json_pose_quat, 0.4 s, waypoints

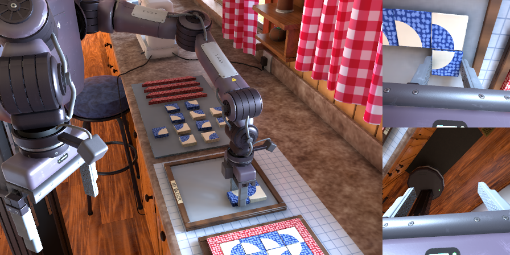R 468 -337 360, 0 0 -100, 0 -100 0, 110. L 566 158 32, 0 0 -100, 66 -75 0, 49. Base. Camera 826 -625 762, -39 76 -53, 90 44 -2
{"right": {"position": [0.468, -0.337, 0.360], "rotation": [0.001, -1.000, 0.000, 0.001], "gripper": 0.110}, "left": {"position": [0.566, 0.158, 0.032], "rotation": [0.000, 0.935, 0.354, 0.002], "gripper": 0.049}, "base": [0.000, 0.000, 0.000]}

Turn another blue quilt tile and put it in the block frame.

{"right": {"position": [0.469, -0.337, 0.360]}, "left": {"position": [0.565, 0.158, 0.030], "rotation": [0.001, 0.935, 0.355, 0.002], "gripper": 0.060}}
